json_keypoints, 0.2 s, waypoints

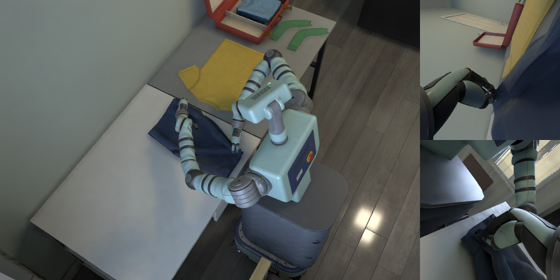R 296 -28 173, -7 25 -97, -25 93 26, 0, tips 13 36 102, 19 45 104, 5 45 104. L 676 -119 172, 62 -30 -73, -25 80 -54, 0, tips 12 -38 102, 18 -46 106, 3 -37 101. Base. Camera -220 842 1955, 31 -41 -86, -85 -53 -6
{"right": {"points": [304.6, -58.0, 288.6, 298.7, -37.6, 170.1, 293.7, -19.0, 175.2], "thumb": [13.3, 36.3, 102.4], "index": [18.9, 45.4, 104.4], "middle": [4.5, 45.3, 104.1]}, "left": {"points": [602.4, -83.4, 259.4, 673.9, -110.8, 166.5, 678.9, -126.9, 177.2], "thumb": [12.3, -38.1, 102.5], "index": [18.2, -46.5, 105.6], "middle": [3.5, -37.3, 101.0]}, "base": [0.0, 0.0, 0.000]}

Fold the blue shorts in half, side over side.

{"right": {"points": [304.1, -57.6, 285.1, 298.4, -37.5, 166.5, 293.4, -18.8, 171.6], "thumb": [16.5, 62.2, 87.4], "index": [16.3, 28.1, 94.4], "middle": [4.0, 37.2, 99.4]}, "left": {"points": [602.0, -83.7, 253.6, 673.4, -111.1, 160.6, 678.4, -127.2, 171.4], "thumb": [17.1, -63.8, 87.0], "index": [15.9, -24.0, 94.1], "middle": [4.0, -34.7, 99.3]}}
